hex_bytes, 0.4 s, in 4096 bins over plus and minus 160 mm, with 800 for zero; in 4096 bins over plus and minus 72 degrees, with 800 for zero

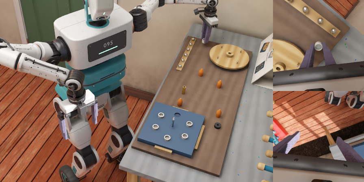R -187 1132 982, 0 100 0, 79 0 61, 128. L 452 1247 1800, 0 100 0, -37 0 93, 26. Base. Camera 1312, 3 68 73, 100 -4 0

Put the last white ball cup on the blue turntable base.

800800800800800800000AD74BC6C2800800800DC2800800800
